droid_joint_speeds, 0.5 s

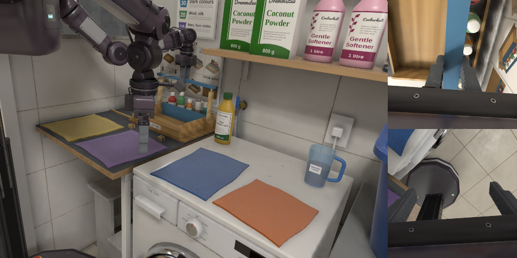R joints 95 57 -111 121 -74 -6 153, 384 -222 1044, 0 0 -100, 0 -100 0, 110. L joints 42 14 23 63 -16 -108 119, 599 449 1077, -1 0 -100, 77 64 0, 23. Torso joints 900. Base. Camera 367 -879 1321, 21 91 -35, 98 -19 8

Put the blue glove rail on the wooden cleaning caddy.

[0.00, 0.00, 0.00, 0.00, 0.00, 0.00, 0.00, 0.00, -0.02, 0.00, -0.01, -0.03, 0.01, 0.04, 0.00, 1.00, 0.000, 0.000, 0.000, 0.000]
